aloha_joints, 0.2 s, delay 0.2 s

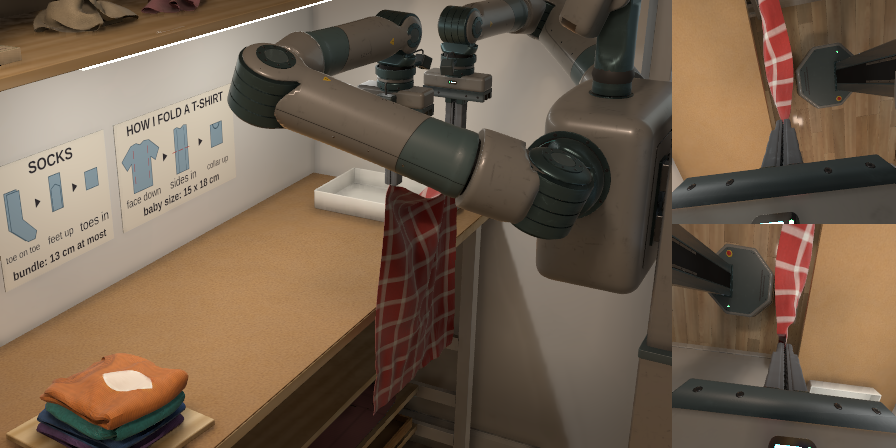R joints 113 51 -91 135 -68 92 -5, 409 -219 293, 0 1 -100, 100 -1 0, 3. L joints 111 25 -83 125 -66 92 11, 411 53 324, 0 0 -100, -100 1 0, 1. Torso joints 698. Base. Camera -311 1519 892, 46 -80 -37, -87 -50 -1
[1.936, 0.433, -1.448, 2.181, -1.147, 1.598, 0.190, 0.01, 1.973, 0.889, -1.580, 2.358, -1.180, 1.597, -0.090, 0.02, 0.698, 0.000, 0.000, 0.000]

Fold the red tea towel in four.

[1.822, 0.430, -1.566, 2.255, -1.357, 1.517, 0.237, 0.00, 1.814, 0.898, -1.667, 2.427, -1.434, 1.510, -0.041, 0.00, 0.697, 0.000, 0.000, 0.000]
